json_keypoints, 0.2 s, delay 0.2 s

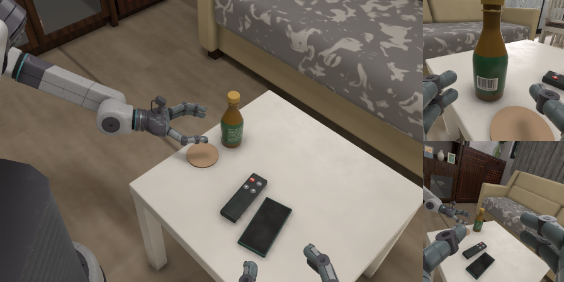R 638 -109 840, -5 100 -7, 94 7 33, 61, tips 0 -40 145, 12 38 146, -12 38 146. L 504 438 525, 98 10 -18, 10 -100 0, 83, tips 0 51 146, 12 -50 147, -12 -49 147. Camera 559 -341 1327, -2 67 -74, 100 4 0
{"right": {"points": [643.6, -228.8, 848.7, 600.2, -111.9, 827.0, 676.1, -106.6, 853.7], "thumb": [0.0, -39.5, 145.4], "index": [11.5, 38.3, 146.3], "middle": [-11.5, 38.3, 146.3]}, "left": {"points": [386.6, 426.1, 547.5, 509.0, 386.4, 525.2, 498.9, 489.1, 525.6], "thumb": [0.0, 50.7, 145.8], "index": [11.5, -49.6, 146.7], "middle": [-11.5, -49.5, 146.7]}}

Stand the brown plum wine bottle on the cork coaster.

{"right": {"points": [643.7, -229.0, 848.3, 600.2, -112.1, 826.6, 676.3, -106.8, 853.4], "thumb": [0.0, -39.9, 145.4], "index": [11.5, 38.6, 146.3], "middle": [-11.5, 38.6, 146.3]}, "left": {"points": [411.6, 430.8, 543.7, 533.6, 397.7, 521.2, 524.2, 488.4, 521.5], "thumb": [0.0, 43.7, 145.8], "index": [11.5, -44.6, 146.8], "middle": [-11.5, -44.5, 146.7]}}
